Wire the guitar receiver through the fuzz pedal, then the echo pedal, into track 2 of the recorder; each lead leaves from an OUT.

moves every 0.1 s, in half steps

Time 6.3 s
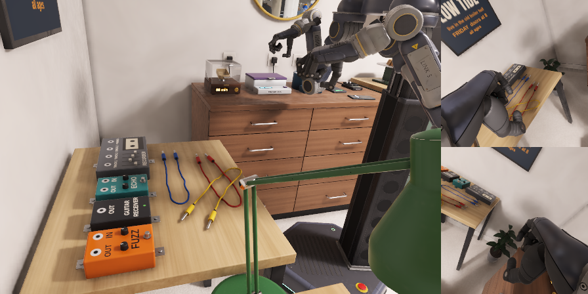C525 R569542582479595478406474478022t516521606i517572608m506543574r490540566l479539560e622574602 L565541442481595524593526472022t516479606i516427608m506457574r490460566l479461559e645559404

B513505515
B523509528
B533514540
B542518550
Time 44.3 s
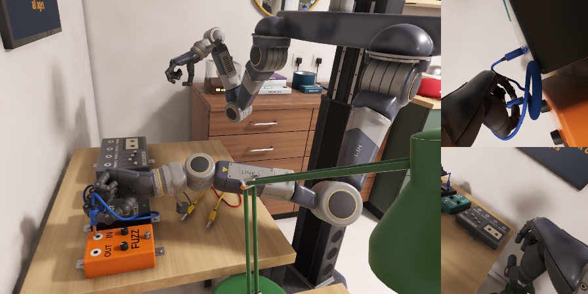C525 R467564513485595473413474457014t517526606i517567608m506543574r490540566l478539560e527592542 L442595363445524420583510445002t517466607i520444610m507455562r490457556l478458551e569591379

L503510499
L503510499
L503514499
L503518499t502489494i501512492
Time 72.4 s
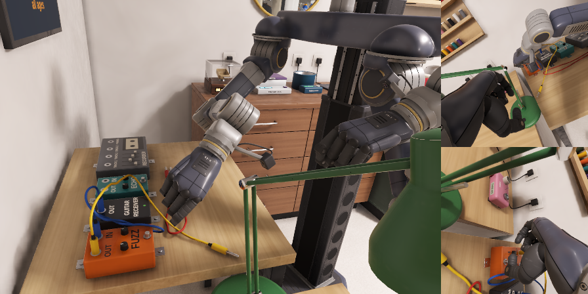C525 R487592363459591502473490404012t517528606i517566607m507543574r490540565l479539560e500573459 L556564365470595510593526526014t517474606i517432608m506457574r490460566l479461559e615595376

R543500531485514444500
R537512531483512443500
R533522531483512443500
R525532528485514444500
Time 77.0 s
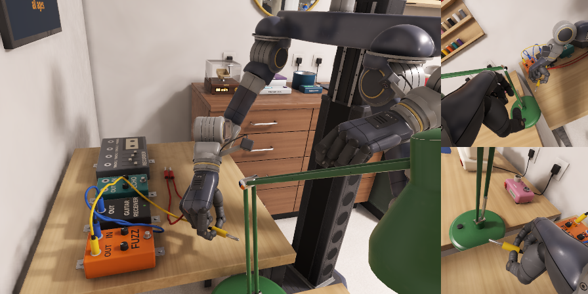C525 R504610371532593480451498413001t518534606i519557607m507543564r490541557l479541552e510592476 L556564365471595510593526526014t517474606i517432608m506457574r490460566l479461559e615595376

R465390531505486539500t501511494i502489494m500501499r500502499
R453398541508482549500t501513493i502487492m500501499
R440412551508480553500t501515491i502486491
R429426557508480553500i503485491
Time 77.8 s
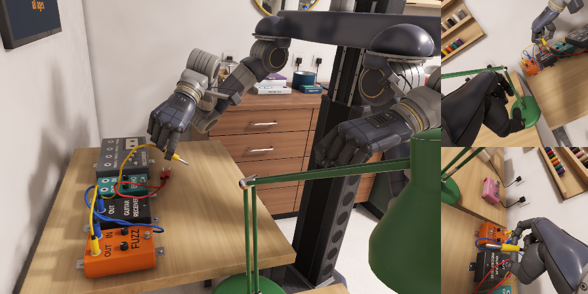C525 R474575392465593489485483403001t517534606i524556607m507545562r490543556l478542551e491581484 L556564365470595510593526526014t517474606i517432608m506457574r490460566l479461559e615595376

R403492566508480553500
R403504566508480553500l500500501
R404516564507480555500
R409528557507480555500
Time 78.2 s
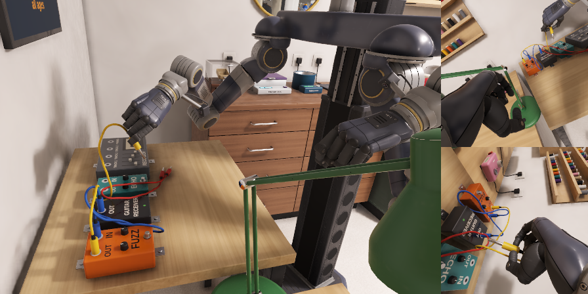C525 R451573406433573486506486401002t518534606i519557608m507545562r490543555l478542551e493586501 L556564365470595510593526526014t517474606i517432608m506457574r490460566l479461559e615595376

R416540550507480555500
R427550539506482548500e540524564
R441556527504486536500e529514549
R458554517503492525500e520508530
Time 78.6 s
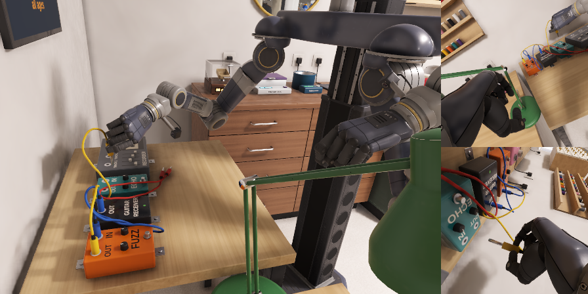C525 R431583416412541477524498403002t518534606i519557608m507545562r490543556l478542551e501591515 L556564366471595510593526526014t517474606i517432608m506457574r490460566l479461559e615595376

R475546509
R488530504
R497512501
hold
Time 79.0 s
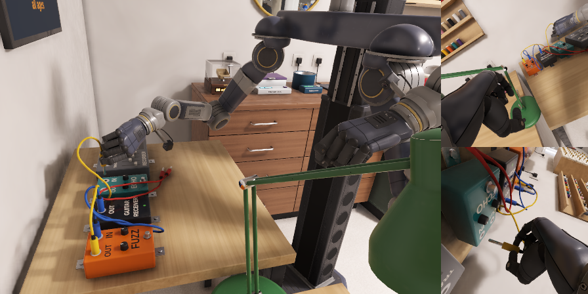C525 R427591417410537476526500403002t518534606i519557608m507545562r490543556l478542551e503592517 L556564366471595510593526526014t517474606i517432608m506457574r490460566l479461559e615595376

hold
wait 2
R503498499
hold
hold
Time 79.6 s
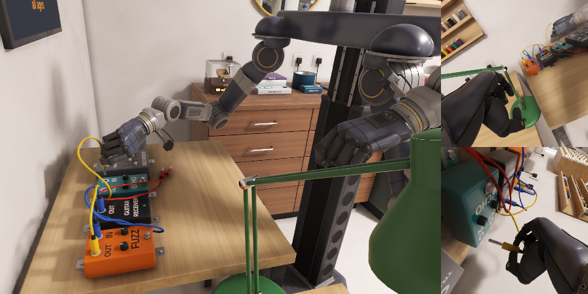C525 R428590416410537476526500403002t518534606i519557608m507545562r490543556l478542551e503592517 L556564366471595510593526526014t517474606i517432608m506457574r490460566l479461559e615595376

hold
R502504501497500497500
R500510500493500495500
R499514502
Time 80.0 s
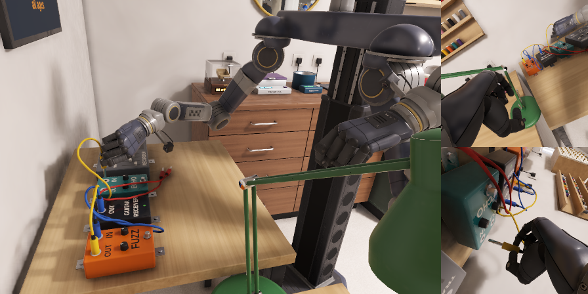C525 R428592416411538475526497403002t518534606i519557608m507545562r490543556l478542551e503592517 L556564366471595510593526526014t517474606i517432608m506457574r490460566l479461559e615595376

R501514503
R502512501
R502512501
R501512503
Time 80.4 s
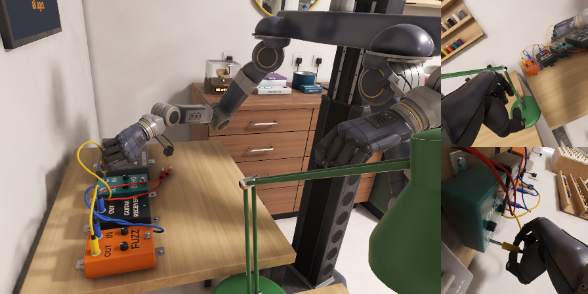C525 R428595416411539475526496403002t518534606i519557608m507545562r490543556l478542551e505593517 L556564366471595510593526526014t517474606i517432608m506457574r490460566l479461559e615595376

R501512503
R501508503
hold
hold
hold
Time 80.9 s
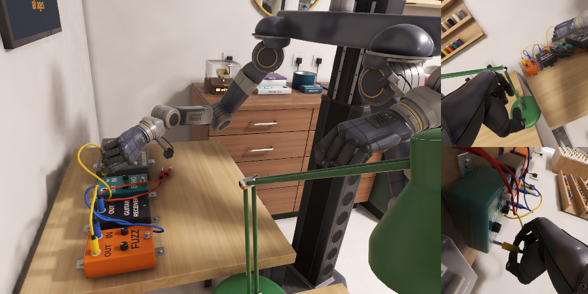C525 R428597416411538475526496403002t518534606i519557608m507545562r490543556l478542551e505593517 L556564366471595510593526526014t517474606i517432608m506457574r490460566l479461559e615595376

R501510503t501510494i501490494m500500501
R501524503t501512493i502489493
R501532503t502513493i503487493
R499534502501500498500t502515491i503485491
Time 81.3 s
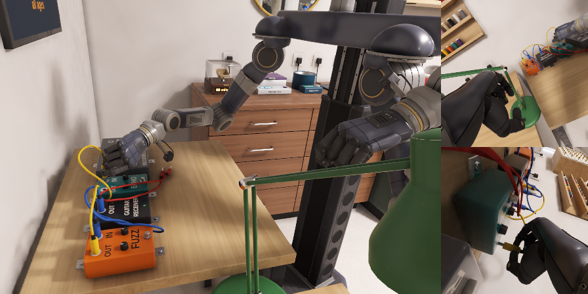C525 R428600417411538475526496403002t517535605i518557607m507545563r490543556l478542551e506594518 L556564366470595509593526526014t517474606i517432608m506457574r490460566l479461559e615595376

R499538502t504518490i504483489
R501544503t505520488i505480487
R501532503t505522486i505478485m500500499
Rt505524484i506476482
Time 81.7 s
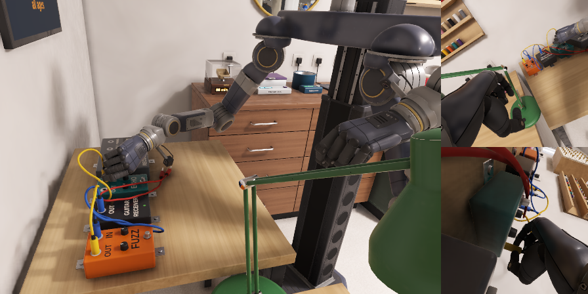C525 R427603416411537475526495403001t516535605i518557608m507545563r490543556l478542551e507594518 L556564366470595510593526526014t517474606i517432608m506457574r490460566l479461559e615595376

hold
hold
R501510503t503513493i503486492 Lt499508501i499492500
R501496503t500499500i500499500 Lt497515507i497484508
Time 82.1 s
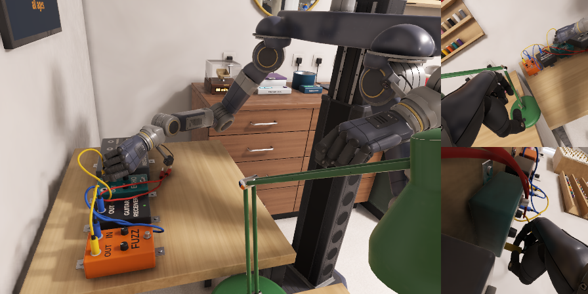C525 R427603417411539475526496403001t515536605i518558608m507545562r490543556l478542551e507594518 L556564365470595510593526526021t517478607i517428609m506457574r490460566l479461559e615596376

R501494503t500498500i500501500 Lt497517513i498484513
R503494503t500497501i500502500 L498498506t498511511
R523490512t500496500i500503500 L479500513t499505506i500495505e507496499
R546482524t500492501i499508499m500499503r500499502l500499501 L456506523e515492495
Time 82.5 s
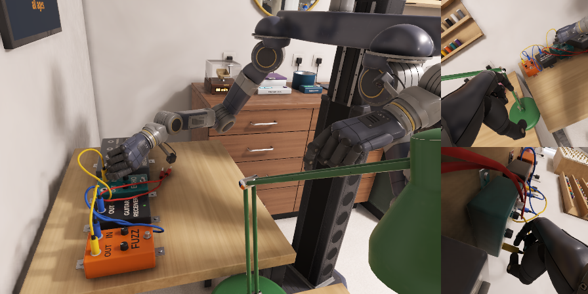C525 R431602418411539475526496403007t515531606i518561608m507545562r490543556l478542551e509595518 L552565367471595510593526526043t514493620i515413621m506457575r490460566l479461559e616595376

R564468540498500499500t501494501m500499506r500496504l501498504 L433512537500500500500t500501501e513488484
R571450558496504494500t501497500r500499505l501499503 L413516548503502499500t501502500e493484471
R564438570488514482500t502500500m500500506r500499503l501498505 L402518559503506497500t501502500e462484462
R553432576481526468500m500500506r500501504l500500503 L399522564506508496500e439486464
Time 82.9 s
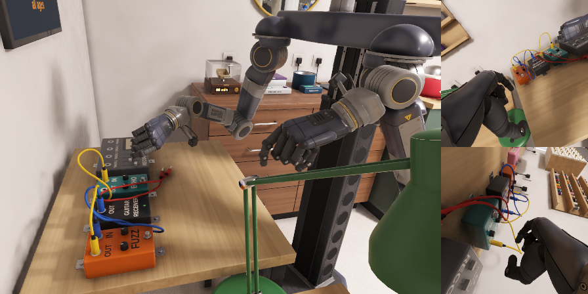C525 R444592429413543477521490403015t516526606i517568607m507544569r490541561l478540555e526601520 L536568376473596512594523524045t515494620i515412622m506457575r490460566l479461559e613592370

R541432582476532460500l500500502 L400524569506508496500e429488468
R535434588475534457500r500501503l500500502 L402526574506510496500e422486474
R530436595473534456500m499500501r500500502 L407526578509510495500
R525438601473536456500 L410528581509510495500
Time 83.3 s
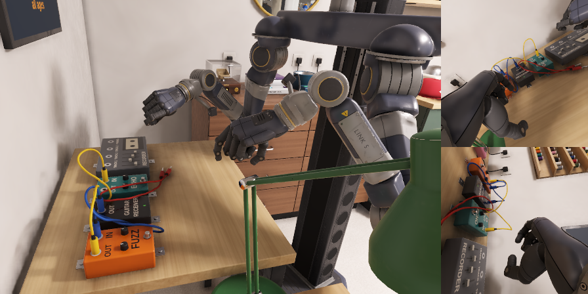C525 R452578448426565487490469405014t517527607i517568607m506544573r490542564l478540558e532604518 L514574392479596520597518519045t515494621i515412622m506457575r490460566l479461559e596588363

R521444606473536456500r500499501l501500501 L414532586507510494500e415498512
R518450607473534456500r500499501 L418534587509510495500e421498519
R515456608473534456500l501499501 L424536589509512495500
R514462608475534457500 L427538591509512493500
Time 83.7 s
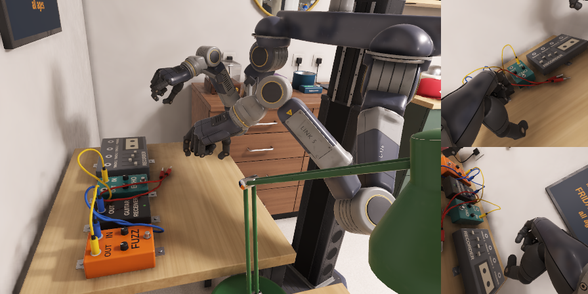C525 R457567475450586487451460423014t517527607i517568607m506544574r490540566l479539560e525600526 L494583414487595528599510510045t515494621i515412622m506457575r490460566l479461559e578587366

R512470607475534457500 L431542593509512493500
R513476605473534456500 L435546594511514494500
R512484600473534456500 L442550593512516492500e446492531
R513490594476532460500 L449554587513514490500e453490530
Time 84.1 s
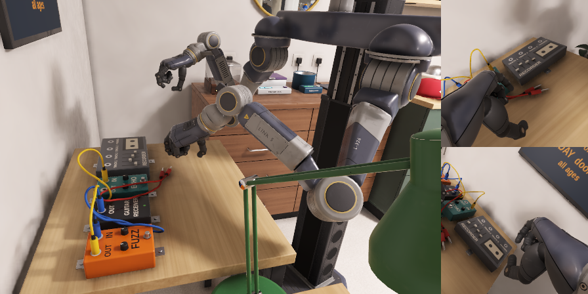C525 R461564497475594478422467447014t517527607i517568607m506544574r490540566l479539560e521594535 L481593434498593536600503499045t515494621i515412622m506457575r490460566l479461559e564585372

R518496586482524471500 L460556574511510494500e467498532
R524500577488516482500 L473556558508508497500
R530500558495508491500 L485550537
R528500536e519500512 L494538519
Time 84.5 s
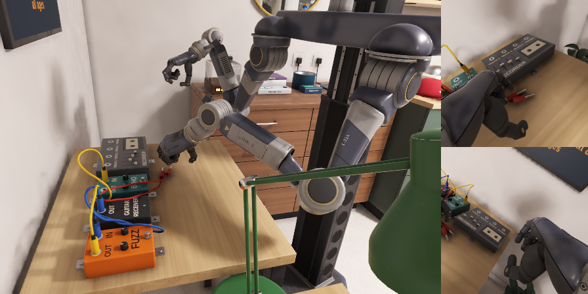C525 R465564511484595473413473458014t517527607i517568607m506544574r490540566l479539560e524593539 L475604445502591540600500494045t515494621i515412622m506457575r490460566l479461559e559585378

R517500516 L500520506
R507500503 L502506501
hold
hold
hold
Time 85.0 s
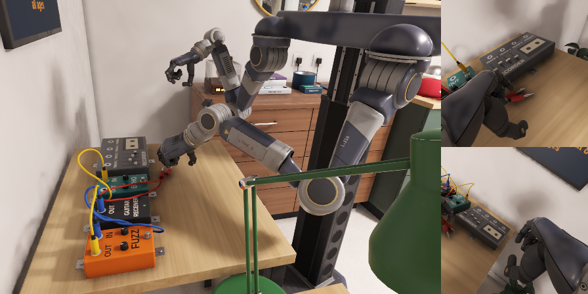C525 R467564513484595473413474458014t517527607i517568607m506544574r490540566l479539560e526593540 L475606446502591541600500495045t515494621i515412622m506457575r490460566l479461559e560586379

hold
L503498497
hold
L503500497
hold
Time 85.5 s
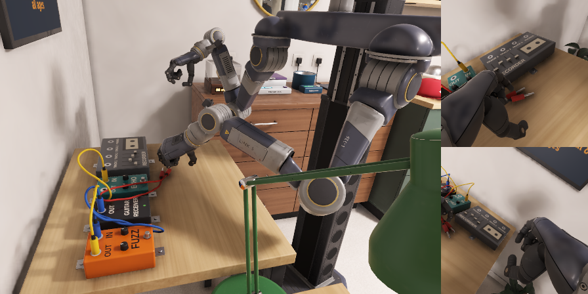C525 R467564513484595473413474457014t517527607i517568607m506544574r490540566l479539560e526593540 L475607446502591541600500495045t515494621i515412622m506457575r490460566l479461559e560586379

hold
hold
L503500519
L502506536
L501526535
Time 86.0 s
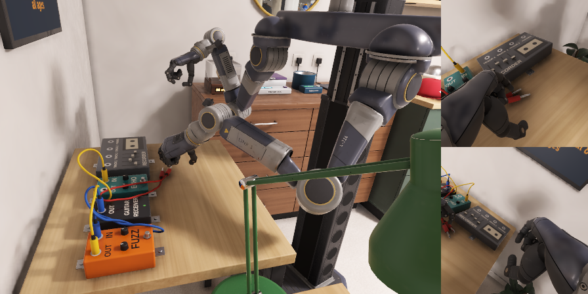C525 R467564513484595473413474457014t517527607i517568607m506544574r490540566l479539560e526593540 L475607450502591541600500495045t515494621i515412622m506457575r490460566l479461559e559586381

L501544524
L502540512
L504526502
L507514499
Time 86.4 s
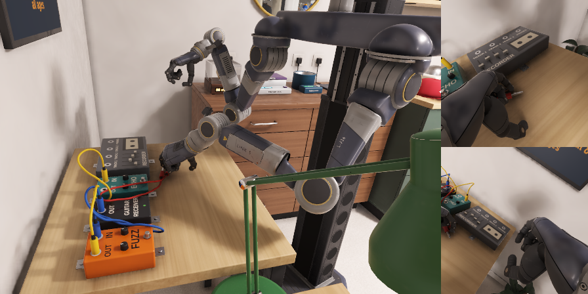C525 R467564513484595473413474458014t517527607i517568607m506544574r490540566l479539560e526593540 L475615453502591541600500495045t515494621i515412622m506457575r490460566l479461559e560589384

L512508498
L519502497
L526500494t499500500
L530500491
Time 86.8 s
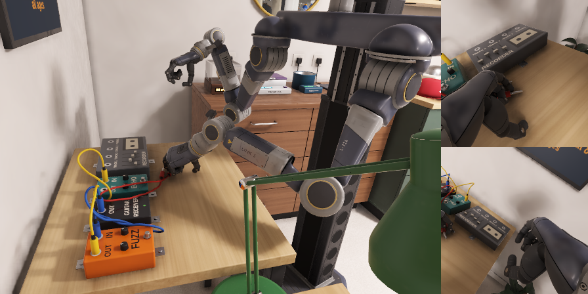C525 R467564513484595473413474457014t517527607i517568607m506544574r490540566l479539560e526593540 L478616453502591541600500495045t515494620i515412622m506457575r490460566l479461559e564591384

L531500489e524508490
L529500488t498500500
L525498487
L514484493t498501500
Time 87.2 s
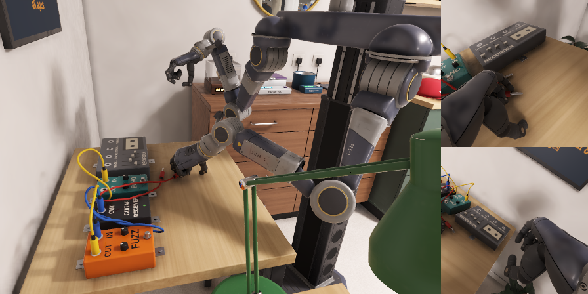C525 R467564513484595473413474457014t517527607i517568607m506544574r490540566l479539560e526593540 L484616450502591541600500495044t514493620i515412622m506457575r490460566l479461559e570593382

L501470498
L497476501t501501500
hold
hold
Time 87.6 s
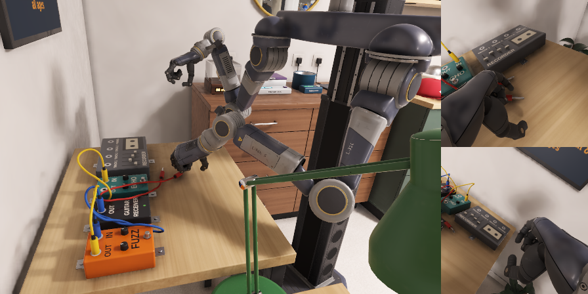C525 R467564513484595473413474458014t517527607i517568607m506544574r490540566l479539560e526593540 L484612450502591541600500495045t514494621i515412622m506457575r490460566l479461559e568592381

hold
L498484495500510500500t501495495i501509487
L491472490500520500500t502487486i502512486
L468476472500530500500t501488487i501510489
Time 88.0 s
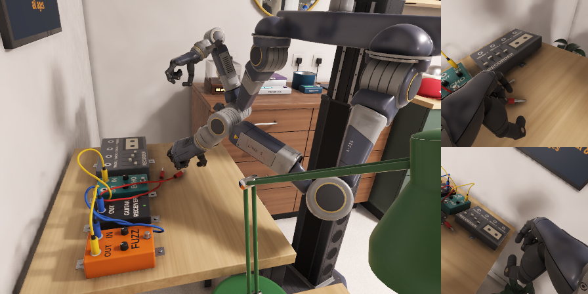C525 R467564513484595473413474458014t517527607i517568607m506544574r490540566l479539560e526593540 L482609448506591540599500484030t516484611i516423609m506457575r490460566l479461559e565590379

L450488459500538500500t501491492i501509497
L450494458500536500500t501493498i501505500
L463500465500532500500t501491499i501505500
L479508478502524501500t500497500i500501500
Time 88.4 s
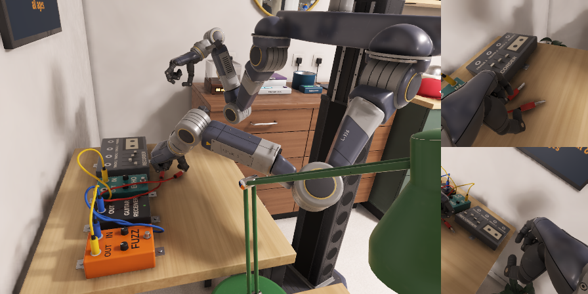C525 R467564513484595473413474457014t517527607i517568607m506544574r490540566l479539560e526593540 L472609440517591537591500459016t517474606i517431608m506457575r490460566l479461559e556580376

L491512490502516501500t500498498i501507497m500500498r500499498l500500499
L500510496t500502500i500503500m500499500r500499500l500499500
Lt500498500
Lt501493498i501506498m500500499r500500499l501500500
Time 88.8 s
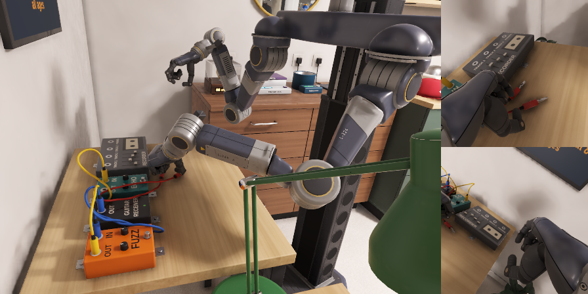C525 R467564513484595473413474458014t517527607i517568607m506544574r490540566l479539560e526593540 L471610439519591536589500454014t517474606i517434608m506456574r490459566l479460559e554579376

Lt502484494i503515492m500500497r500500497l500500497
Lt500499500i500501500m500500501r500501500l500501500
Lt499505503i498493504m500500502l500500501
Lr500500502
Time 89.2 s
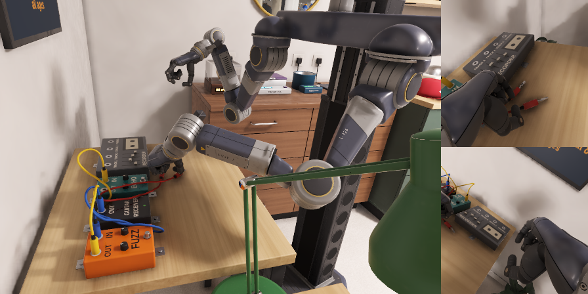C525 R467564513484595473413474458014t517527607i517568607m506544574r490540566l479539560e526593540 L471610439518591536589500455008t517470606i518436607m506456574r490460566l479461559e554580376

Li499496501
L504500502
L511508511
L516520520
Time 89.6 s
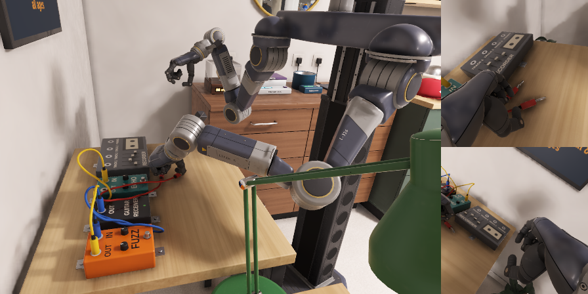C525 R467564513484595473413474457014t517527607i517568607m506544574r490540566l479539560e526593540 L473612441519591536589500455011t517471607i517434608m506456574r490460566l479461559e555580377

L516534524
L518542520e512514507
L518532508
R503498499 L517518496
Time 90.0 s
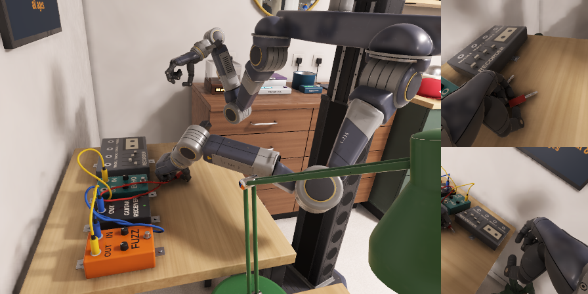C525 R467564513484595473413474458014t517527607i517568607m506544574r490540566l479539560e526593540 L475619444519591536589500455011t517472607i517434608m506456574r490460566l479461559e558584378

L514512493
L510510496
L508508497
Lt500503501
